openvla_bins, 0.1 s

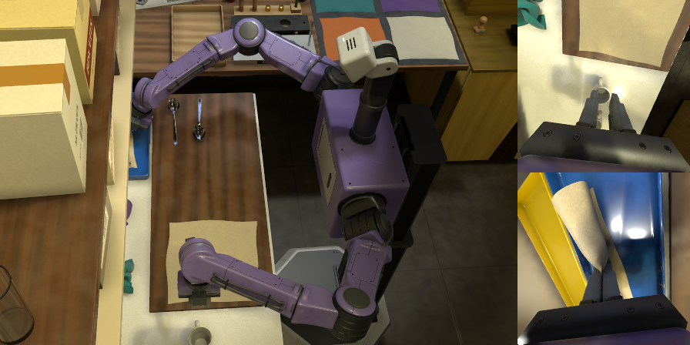R -425 -125 1941, -52 50 69, 85 31 42, 7. L -141 309 1482, -6 59 81, 100 -2 9, 22. Base. Camera 1540, 6 -59 -81

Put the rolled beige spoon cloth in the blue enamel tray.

127 128 127 128 128 128 57 128 128 128 128 128 128 61 128 128 128
